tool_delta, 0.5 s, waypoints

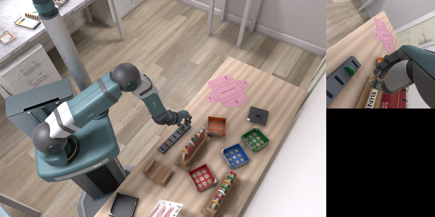R 41 1179 677, 25 95 -16, 65 -5 76, 11, tips 15 34 124, 24 60 125, 6 59 125. Base. Camera 1285, -6 83 56, 100 7 0

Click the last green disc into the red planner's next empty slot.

R546510527502510504499t500500500i500500500m500500500 B500500500
